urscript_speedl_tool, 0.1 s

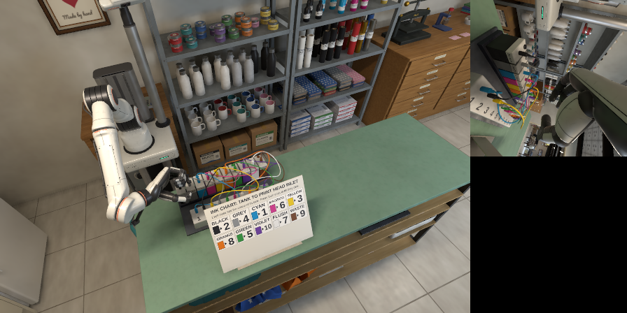R -240 866 654, 89 43 17, -17 -4 99, 21, tips 24 37 155, 24 97 157, 9 62 105, -14 57 94, -30 55 85. Base. Camera 1960, -5 73 69, 100 7 0

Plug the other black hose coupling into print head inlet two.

speedl(in_tool([-0.139, 0.021, -0.109, 0.16, 0.37, 0.11]), a=5)
rq_move(199)
set_thumb([0.000, 0.000, 0.000])
set_index([0.000, 0.000, 0.000])
set_middle([0.000, 0.000, 0.000])
set_ring([0.000, 0.000, 0.000])
set_little([0.000, 0.000, 0.000])
set_base([0.000, 0.000, 0.00])
